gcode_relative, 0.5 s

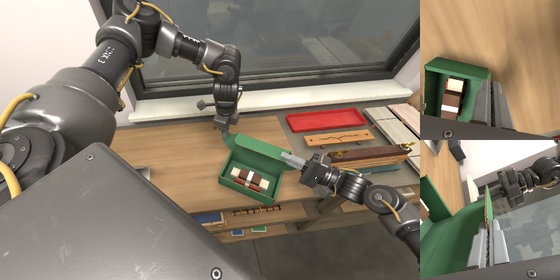R 538 72 207, -10 99 -1, 15 3 99, 2. L 526 297 172, 2 -4 -100, 97 22 1, 2. Base. Head 38 52. Camera 110 46 744, 49 38 -78, 61 -79 0

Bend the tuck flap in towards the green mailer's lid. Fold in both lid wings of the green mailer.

T1 G91 G1 X0.7 Y0.2 Z-9.7 A3.1 B-14.8 C-0.3 S0.0
T2 G91 G1 X0.0 Y0.0 Z0.0 A0.0 B0.0 C0.0 S0.0
